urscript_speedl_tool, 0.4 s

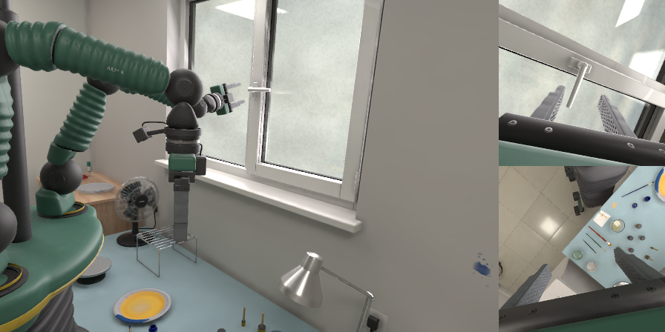R -122 247 612, 0 100 0, -19 0 98, 110. L -45 -27 1361, 52 -24 82, -29 -95 -10, 60. Base. Camera 868, 1 20 98, 100 -6 0

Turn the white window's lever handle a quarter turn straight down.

speedl(in_tool([0.000, 0.001, 0.000, 0.00, 0.00, 0.00]), a=5) # right
rq_move(0) # right
speedl(in_tool([-0.040, -0.023, 0.047, 0.02, -0.32, 0.24]), a=5) # left
rq_move(116) # left
set_base([0.000, 0.000, 0.000])
